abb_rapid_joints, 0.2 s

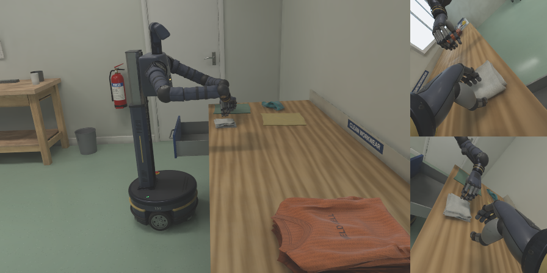R joints 50 70 -48 79 128 -76 -77, 509 -374 937, 7 27 -96, 24 93 28, 34, tips 15 22 124, 21 71 125, 4 71 126, -12 72 122, -27 74 109. L joints 61 10 -74 82 80 -52 -27, 487 -156 858, 1 -19 -98, -3 98 -19, 45, tips 15 -17 124, 21 -77 125, 4 -77 125, -13 -78 122, -27 -80 110. Torso joints 663. Base. Camera 479 -2319 1490, -5 94 -34, 100 4 -4
T_ROB_R: MoveAbsJ [49.8,70.1,-47.5,79.4,128.0,-76.2,-77.2], vmax, fine, tool0;
T_ROB_R: g_MoveTo 33.9;
T_ROB_R: Set_thumb [15.3,22.2,124.5];
T_ROB_R: Set_index [21.1,71.1,125.3];
T_ROB_R: Set_middle [3.8,71.1,125.5];
T_ROB_R: Set_ring [-12.4,71.7,121.6];
T_ROB_R: Set_little [-27.4,73.5,109.3];
T_ROB_L: MoveAbsJ [61.1,9.7,-73.9,82.3,80.3,-51.6,-27.4], vmax, fine, tool0;
T_ROB_L: g_MoveTo 45.1;
T_ROB_L: Set_thumb [14.5,-17.0,124.4];
T_ROB_L: Set_index [20.8,-77.0,125.5];
T_ROB_L: Set_middle [3.6,-77.3,125.5];
T_ROB_L: Set_ring [-12.9,-77.5,121.6];
T_ROB_L: Set_little [-27.0,-80.1,109.5];
Set_torso [663.2];
Set_base [0.0,0.0,0.0];

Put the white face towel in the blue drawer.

T_ROB_R: g_MoveTo 34.2;
T_ROB_R: Set_thumb [15.4,22.0,124.5];
T_ROB_R: Set_index [21.0,70.3,125.3];
T_ROB_R: Set_middle [3.8,71.2,125.5];
T_ROB_R: Set_ring [-12.4,71.7,121.5];
T_ROB_R: Set_little [-27.4,73.1,109.3];
T_ROB_L: MoveAbsJ [59.2,8.3,-74.6,79.1,79.9,-50.0,-30.0], vmax, fine, tool0;
T_ROB_L: g_MoveTo 45.5;
T_ROB_L: Set_thumb [14.7,-17.5,124.4];
T_ROB_L: Set_index [20.8,-77.1,125.5];
T_ROB_L: Set_middle [3.6,-77.4,125.4];
T_ROB_L: Set_ring [-12.9,-77.7,121.6];
T_ROB_L: Set_little [-27.0,-80.3,109.5];
